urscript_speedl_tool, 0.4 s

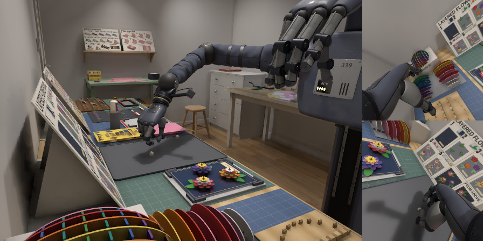R -83 300 789, 0 100 -1, -51 0 -86, 10, tips 17 29 106, 18 65 107, 6 43 74, -10 40 66, -21 39 60. L 179 30 369, 0 100 0, 88 0 48, 96, tips 15 12 123, 21 -106 124, 4 -106 125, -13 -107 122, -28 -104 102. Base. Camera 345, 0 26 96, 100 -2 0

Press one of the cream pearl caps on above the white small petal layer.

speedl(in_tool([-0.031, -0.014, 0.047, 0.00, 0.00, 0.11]), a=5) # right
rq_move(228) # right
set_thumb([0.000, 0.000, 0.000]) # right
set_index([0.000, -0.001, 0.002]) # right
set_middle([0.000, 0.000, 0.000]) # right
set_ring([0.000, 0.000, 0.000]) # right
set_little([0.000, 0.000, 0.000]) # right
speedl(in_tool([0.000, 0.000, 0.000, 0.00, 0.00, 0.00]), a=5) # left
rq_move(0) # left
set_thumb([0.000, 0.000, 0.000]) # left
set_index([0.000, 0.000, 0.000]) # left
set_middle([0.000, 0.000, 0.000]) # left
set_ring([0.000, 0.000, 0.000]) # left
set_little([0.000, 0.000, 0.000]) # left
set_base([0.000, 0.000, 0.000])
